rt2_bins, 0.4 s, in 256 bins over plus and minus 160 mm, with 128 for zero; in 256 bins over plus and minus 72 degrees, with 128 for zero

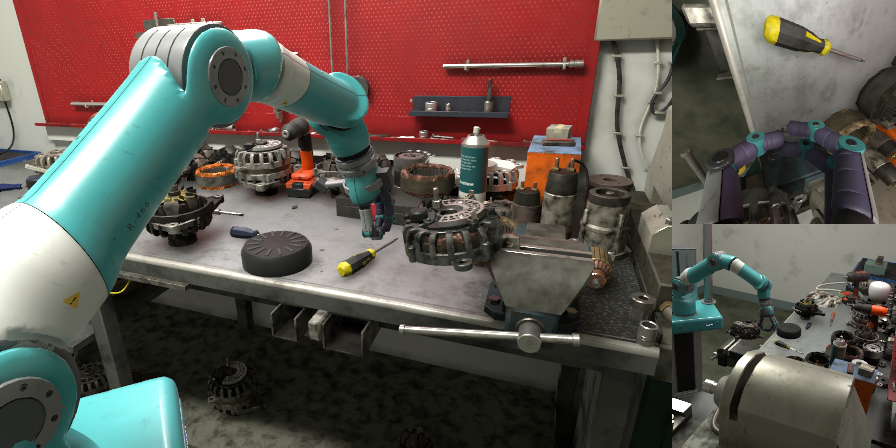R 525 321 104, 35 6 -94, 67 69 29, 0, tips 0 -7 109, 10 9 111, -10 1 107. Camera 202 -319 409, 33 87 -37, 93 -37 -5

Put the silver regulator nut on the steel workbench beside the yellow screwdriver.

0 133 129 75 120 140 144 254 128 128 128 128 128 128 128 128 128
